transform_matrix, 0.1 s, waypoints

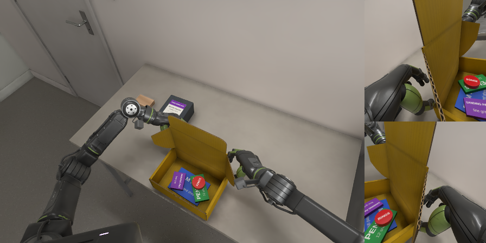R 459 -142 116, 4 46 -89, 93 31 20, 40, tips 15 20 124, 23 74 125, 6 75 125, -10 40 66, -21 40 59. L 531 66 112, -24 -38 -89, -56 81 -19, 40, tips 15 -19 124, 24 -75 126, 6 -74 125, -10 -40 66, -22 -39 59. Base. Camera 93 -150 874, 55 24 -80, 29 -95 -9
right matrix: -0.369 0.929 0.037 0.459 0.832 0.312 0.460 -0.142 0.416 0.200 -0.887 0.116; gripper: 0.040; thumb: 0.015 0.020 0.124; index: 0.023 0.074 0.125; middle: 0.006 0.075 0.125; ring: -0.010 0.040 0.066; little: -0.021 0.040 0.059
left matrix: -0.794 -0.559 -0.238 0.531 -0.453 0.806 -0.380 0.066 0.404 -0.194 -0.894 0.112; gripper: 0.040; thumb: 0.015 -0.019 0.124; index: 0.024 -0.075 0.126; middle: 0.006 -0.074 0.125; ring: -0.010 -0.040 0.066; little: -0.022 -0.039 0.059
base: 0.000 0.000 0.000

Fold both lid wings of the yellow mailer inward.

right matrix: -0.340 0.940 0.015 0.460 0.845 0.299 0.443 -0.147 0.412 0.163 -0.896 0.108; gripper: 0.039; thumb: 0.015 0.019 0.124; little: -0.021 0.040 0.058
left matrix: -0.742 -0.631 -0.224 0.531 -0.538 0.761 -0.362 0.082 0.399 -0.149 -0.905 0.104; index: 0.024 -0.075 0.125; middle: 0.006 -0.075 0.125; ring: -0.010 -0.041 0.066; little: -0.021 -0.039 0.059
